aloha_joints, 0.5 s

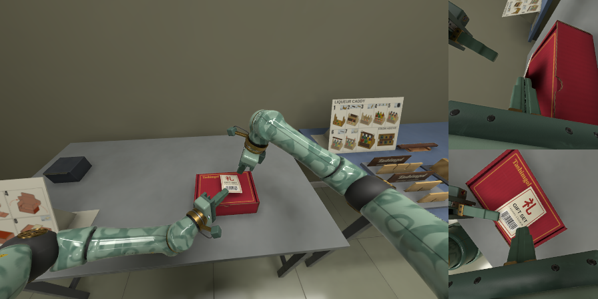R joints 64 27 -53 97 106 -119 28, 514 -102 189, 10 26 -96, 93 -37 -1, 0. L joints 57 30 -101 103 -47 -47 41, 470 -40 120, 69 -72 -8, -11 0 -99, 0. Torso joints 336. Base. Camera 152 -8 602, 76 -7 -65, -9 -100 0
[0.990, 0.522, -1.762, 1.800, -0.827, -0.814, 0.710, 0.00, 1.121, 0.474, -0.917, 1.698, 1.854, -2.080, 0.489, 0.00, 0.336, 0.000, 0.000, 0.000]

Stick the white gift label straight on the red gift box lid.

[0.972, 0.522, -1.765, 1.777, -0.814, -0.781, 0.727, 0.00, 0.840, 0.375, -0.772, 1.624, 1.296, -1.629, 0.415, 0.00, 0.336, 0.000, 0.000, 0.000]
